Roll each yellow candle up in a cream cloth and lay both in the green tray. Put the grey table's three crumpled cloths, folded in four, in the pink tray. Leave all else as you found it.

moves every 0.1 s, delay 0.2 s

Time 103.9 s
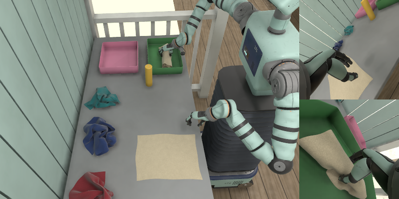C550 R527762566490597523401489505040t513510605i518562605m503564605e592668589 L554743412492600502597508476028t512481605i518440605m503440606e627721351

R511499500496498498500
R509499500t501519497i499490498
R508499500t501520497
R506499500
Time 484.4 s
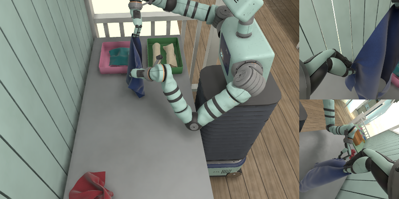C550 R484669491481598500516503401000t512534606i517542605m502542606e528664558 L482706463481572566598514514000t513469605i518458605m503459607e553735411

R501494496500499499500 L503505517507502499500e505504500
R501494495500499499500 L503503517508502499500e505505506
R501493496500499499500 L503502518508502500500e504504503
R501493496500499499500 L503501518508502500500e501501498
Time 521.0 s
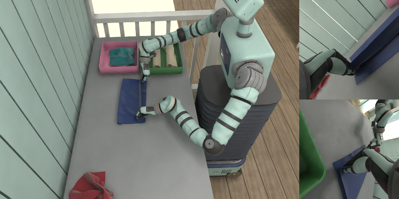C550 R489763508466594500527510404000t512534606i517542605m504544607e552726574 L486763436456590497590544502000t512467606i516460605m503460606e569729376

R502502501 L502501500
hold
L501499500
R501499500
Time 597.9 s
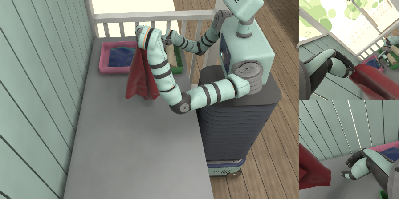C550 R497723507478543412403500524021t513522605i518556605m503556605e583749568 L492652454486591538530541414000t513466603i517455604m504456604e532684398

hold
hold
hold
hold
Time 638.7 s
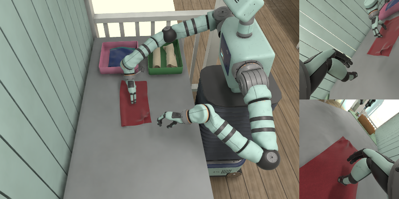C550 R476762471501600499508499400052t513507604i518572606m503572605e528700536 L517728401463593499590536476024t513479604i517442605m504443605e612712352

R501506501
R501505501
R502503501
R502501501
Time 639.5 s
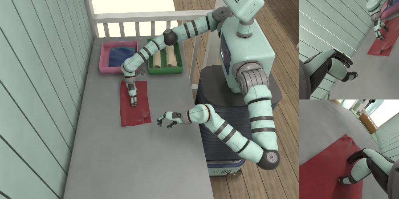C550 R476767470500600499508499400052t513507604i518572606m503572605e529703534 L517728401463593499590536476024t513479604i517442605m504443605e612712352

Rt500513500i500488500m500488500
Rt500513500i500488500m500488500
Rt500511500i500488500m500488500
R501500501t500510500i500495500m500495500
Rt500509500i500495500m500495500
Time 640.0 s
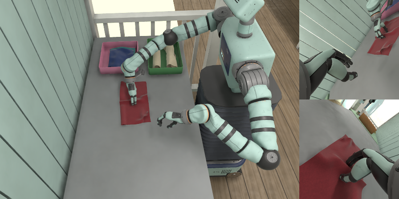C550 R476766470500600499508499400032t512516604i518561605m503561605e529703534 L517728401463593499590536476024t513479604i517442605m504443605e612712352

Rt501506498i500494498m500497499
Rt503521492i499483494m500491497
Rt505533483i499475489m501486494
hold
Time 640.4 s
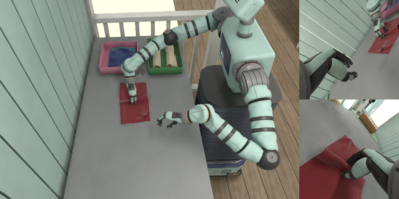C550 R476766470500600499508499400016t512525604i518553605m503553605e529703533 L517728401463593499590536476024t513479604i517442605m504443605e612712352

Rt503521489i499484492m500492497
Rt503518492i500485494m500495499
Rt502513495i499488496m500497500
Rt501508497i498491497
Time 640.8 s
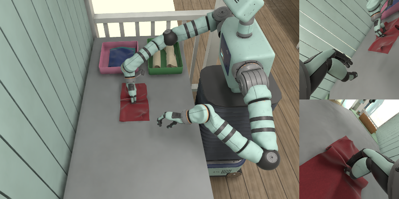C550 R476767470500600499508499400000t513535601i518546603m504545602e529703534 L517728401463593499590536476024t513479604i517442605m504443605e612712352

Rt501505499i499493498m499498500
Rt501503500i500495499m499499500
Rt501501501i500496500m500500501
Rt501500501i500497500
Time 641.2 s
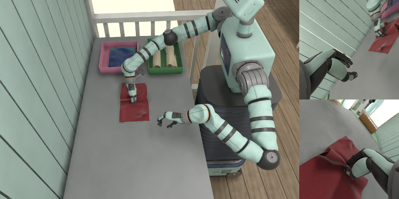C550 R476767470500600499508499400000t512534602i517545604m504545604e529703534 L517728401463593499590536476024t513479604i517442605m504443605e612712352

Rt501500500
Rt501500500m500499500
Rt501499500i500498499
hold
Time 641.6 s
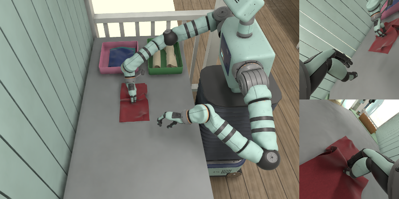C550 R476766470500600499508499400001t512532603i517545605m504545605e529703534 L517728401463593499590536476024t513479604i517442605m504443605e612712352

Rt501499501i500499500
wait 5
Rt500501500i500501500m500501500
Ri500502500m500502500
hold
Rt500501500i500502500
hold
Ri501502500
Ri500501500
Rt501504499i500497499m500499500
Rt501509497i499494498m500498499
Rt502512496i499492498m500497499
Rt501510497
Ri500494498
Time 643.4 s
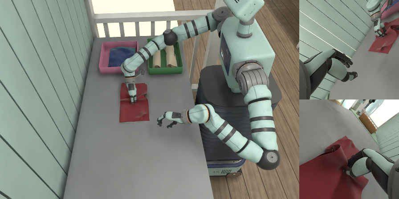C550 R476767470500600499508499400000t512533604i517545605m504546605e529703534 L517728401463593499590536476024t513479604i517442605m504443605e612712352

Rt501508497
Rt501506498i500496498
Rt501504499i500497499m500499500
R501498501t501503500i500498500
R501497501
R502493501t501502500
R502489501
R502487501e497491503
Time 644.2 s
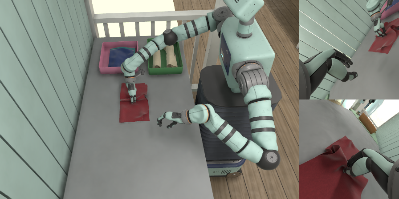C550 R476765470500600499508499400001t513532605i518545606m504546605e529702534 L517728401463593499590536476024t513479604i517442605m504443605e612712352

R502485502
R501484502t500502499
R501483502500501500500
R502481501500503501500
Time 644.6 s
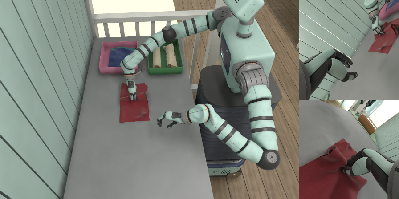C550 R476760471500600499508499400001t513532605i518545606m504546605e528699537 L517728401463593499590536476024t513479604i517442605m504443605e612712352

R501478502500503501500
R501476502500503501500
R501475502500504501500i500499500
R500474503500504501500
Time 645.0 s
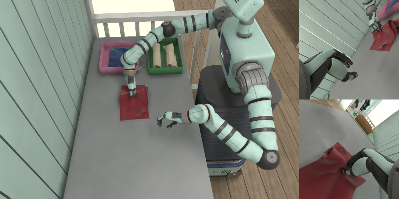C550 R476751471498600500503500400001t512532605i518545606m504546605e526693543 L517728401463593499590536476024t513479604i517442605m504443605e612712352

R500474503500504501500
R501475503500504501500e498482506
R501476503500504500500e499482506
R500476504500505500500e499484505
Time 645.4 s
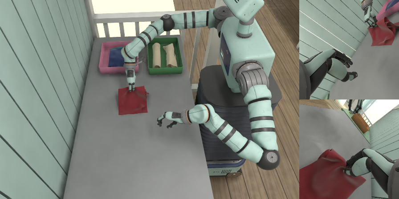C550 R476740472497600500497500400001t512532605i518545606m504546605e525685547 L517728401463593499590536476024t513479604i517442605m504443605e612712352

R499476505499507501500
R498476506499508502500
R498478508499508501500
R497477509499508501500
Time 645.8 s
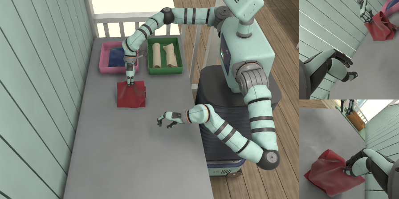C550 R475731473495600500488499401001t512532605i518545606m504546605e525679550 L517728401463593499590536476024t513479604i517442605m504443605e612712352

R497478509500508501500
R497481509500508501500
R498485507500506500500
R498489505500503500500
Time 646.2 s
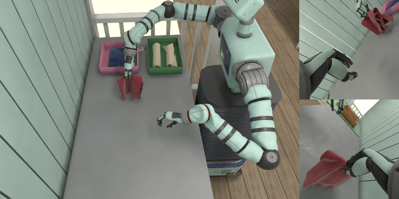C550 R473721477494600500474498403001t512532605i518545606m504546605e526670556 L517728401463593499590536476024t513479604i517442605m504443605e612712352

hold
hold
hold
hold
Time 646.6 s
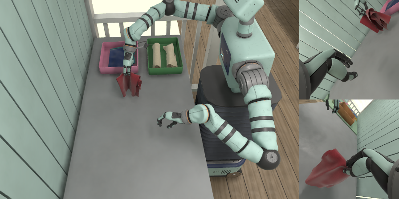C550 R472719478494600500471499404001t512532604i518545606m504546605e527669556 L517728401463593499590536476024t513479604i517442605m504443605e612712352

hold
hold
hold
hold
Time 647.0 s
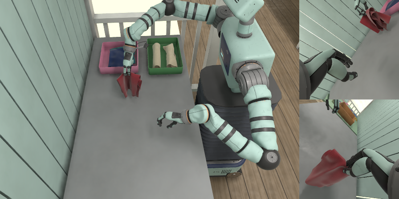C550 R472719478494600500472499404001t512532604i518545606m504546605e527669556 L517728401463593499590536476024t513479604i517442605m504443605e612712352

hold
hold
hold
hold
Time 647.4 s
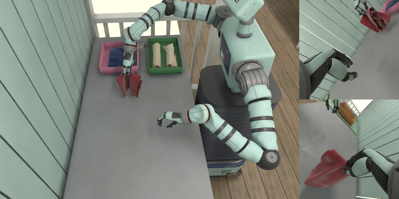C550 R472719478494600500472499404001t512532604i518545606m504546605e527669556 L517728401463593499590536476024t513479604i517442605m504443605e612712352

hold
hold
hold
hold
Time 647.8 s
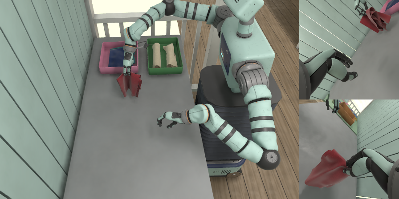C550 R472719478494600500472499404001t512532604i518545606m504546605e527669556 L517728401463593499590536476024t513479604i517442605m504443605e612712352

hold
hold
hold
hold
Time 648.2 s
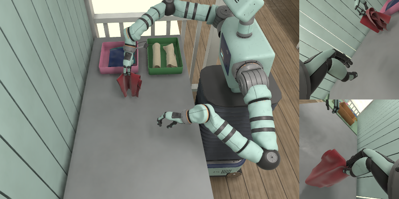C550 R472719478494600500472499404001t512532604i518545606m504546605e527669556 L517728401463593499590536476024t513479604i517442605m504443605e612712352

hold
hold
hold
hold
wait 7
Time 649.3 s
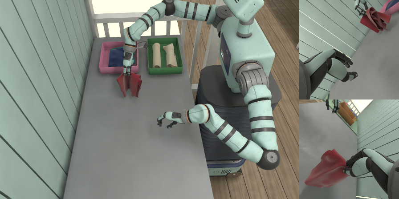C550 R472719478494600500472499404001t512532604i518545606m504546605e527669556 L517728401463593499590536476024t513479604i517442605m504443605e612712352

R498498507500501501500
R494498513
R491499519499501502500
R488500524499501502500e502503509
R488499526500501502500
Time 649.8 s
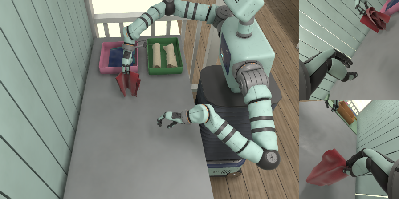C550 R470719481492600500471498404001t512532604i518545606m504546605e527669557 L517728401463593499590536476024t513479604i517442605m504443605e612712352

R488499525500501502500
R489500524500501502500
R490500524500501502500
R490500524500501502500
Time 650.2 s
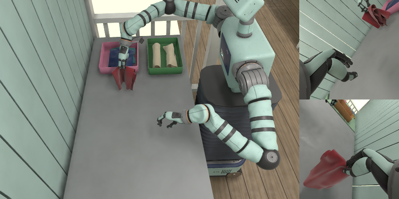C550 R463719494489599500469496405001t512532604i518545606m504546605e529671563 L517728401463593499590536476024t513479604i517442605m504443605e612712352

R490501523500501502500
R491502523500500502500
R492503522500499502500
R492503522500499502500
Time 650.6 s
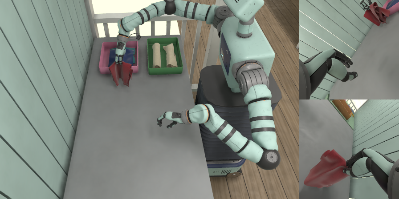C550 R458720502487599500468496405001t512532604i518545606m504546605e529673566 L517728401463593499590536476024t513479604i517442605m504443605e612712352

R493505522501500502500
R495504521500500502500
R496503520500499502500
R498502520500499503500e503502507
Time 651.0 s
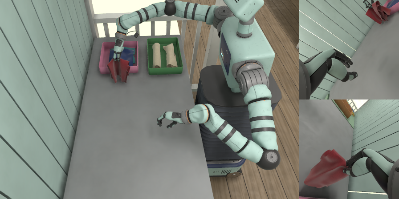C550 R454723513484599500469495405001t512532604i518545606m504546605e531677570 L517728401463593499590536476024t513479604i517442605m504443605e612712352

R499502520
R500502520500500502500
R500502519
R500501519501499502500
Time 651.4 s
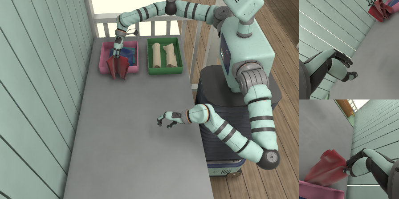C550 R453725522480598499471494405001t512532604i518545606m504546605e533678574 L517728401463593499590536476024t513479604i517442605m504443605e612712352

R501502518501499502500
R501503517501500502500
R501503518501500502500
R501503517502500502500
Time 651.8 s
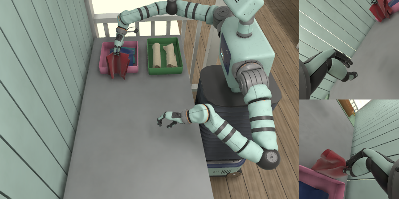C550 R452726530477597501472494404001t512532604i518545606m504546605e535680577 L517728401463593499590536476024t513479604i517442605m504443605e612712352

R501503516502500502500
R501504516502500502500
R501505516502500503500
R501505516502500503500
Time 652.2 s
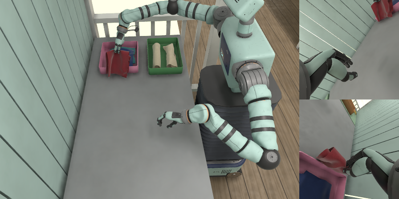C550 R452728537475597503472496404001t512532604i518545606m504546605e536681580 L517728401463593499590536476024t513479604i517442605m504443605e612712352

R502505515502500502500
R502504512502500501500
R501502508502500501500e499499500
R501500504e500498500
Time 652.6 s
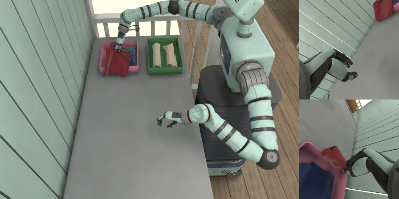C550 R452731543472596506472497404001t512532605i518545606m504546605e538683583 L517728401463593499590536476024t513479604i517442605m504443605e612712352

Re499500499
hold
hold
hold
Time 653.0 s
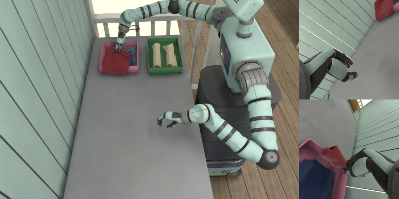C550 R452732545471595507472498404001t512532605i518545606m504546605e538682583 L517728401463593499590536476024t513479604i517442605m504443605e612712352

hold
R501499500
hold
hold
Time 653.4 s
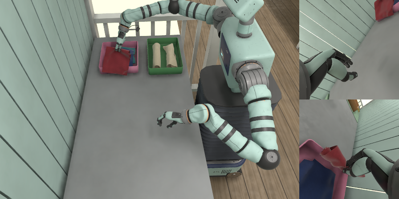C550 R452732545471595507472498404001t512532605i518545606m504546605e538682583 L517728401463593499590536476024t513479604i517442605m504443605e612712352

hold
R502500503500500501500
R502502507501500502500
R502505510
R502507512502500502500
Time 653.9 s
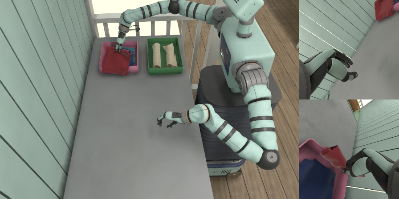C550 R452732546470595507472499404001t512532605i518545606m504546605e539683584 L517728401463593499590536476024t513479604i517442605m504443605e612712352

R502507513503500503500
R502506513502501502500
R502506512502501502500
R502506512503500502500
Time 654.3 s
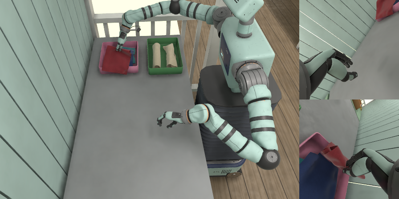C550 R452736552467594510472501404001t512532605i518545606m504546605e541685586 L517728401463593499590536476024t513479604i517442605m504443605e612712352

R503505512502500502500
R503505512502500502500
R502505512502500502500
R502504512
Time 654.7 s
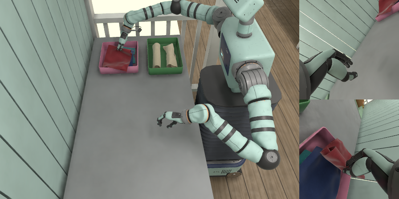C550 R452739557464592514471503404001t512532605i518545606m504546605e543686589 L517728401463593499590536476024t513479604i517442605m504443605e612712352

R502504512501500501500
R502504511502500502500
R502503511502500502500
R502503511e500500500
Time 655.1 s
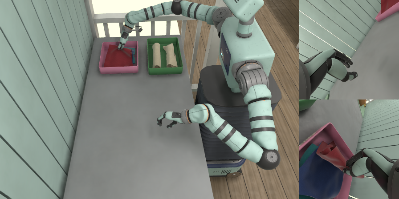C550 R453742562462591516471505404001t512532605i518545606m504546605e544688590 L517728401463593499590536476024t513479604i517442605m504443605e612712352

R502503511501500500500
R502503510
R502503510
R502502510
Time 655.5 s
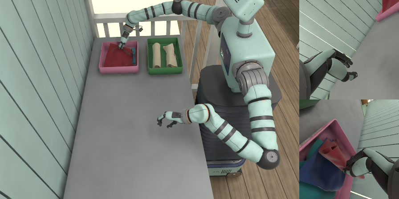C550 R453744567461591517471506404001t512532605i518545606m504546605e545688591 L517728401463593499590536476024t513479604i517442605m504443605e612712352

R502501510501500501500
R501501510
R501501507501501500500
R501500504
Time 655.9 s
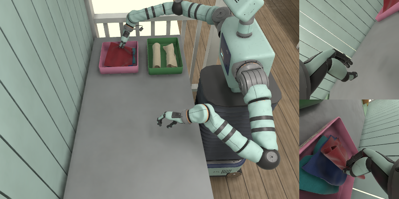C550 R453746572461590518471506404001t512532605i518545606m504546605e546689591 L517728401463593499590536476024t513479604i517442605m504443605e612712352

R501499503
hold
hold
hold
